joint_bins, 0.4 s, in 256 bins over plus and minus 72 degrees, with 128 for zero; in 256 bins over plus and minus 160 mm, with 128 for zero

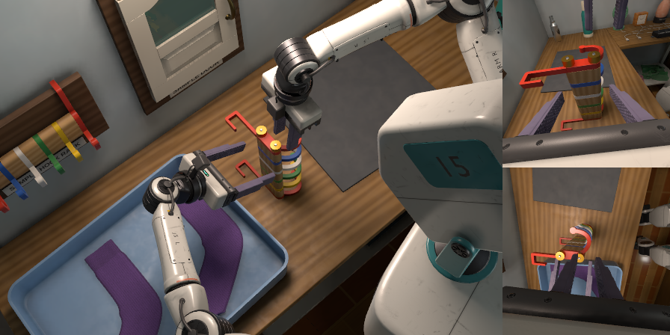R joints 130 27 -117 97 -60 77 168, 470 -119 304, 9 2 -100, -94 34 -8, 36. L joints 74 16 -78 55 -48 70 -81, 530 -76 193, -24 -83 -50, -96 27 0, 96. Torso joints 399. Base. Camera 98 384 1331, 33 -34 -88, -81 -59 -8

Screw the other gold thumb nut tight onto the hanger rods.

129 129 128 130 127 127 129 71 128 128 128 128 128 128 128 191 128 128 128 128
